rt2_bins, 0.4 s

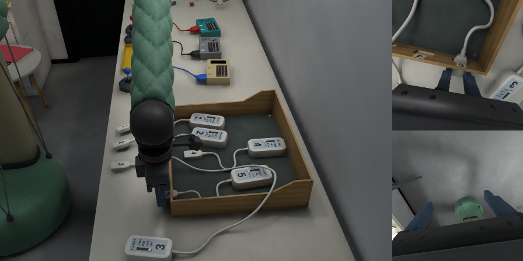R 810 32 303, 0 0 -100, 0 -100 0, 110. L 726 762 24, 0 0 -100, 100 1 0, 25. Camera 1351 813 716, -77 4 -63, 8 100 -3

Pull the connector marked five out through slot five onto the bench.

0 128 128 128 128 128 128 0 128 83 126 128 128 128 227
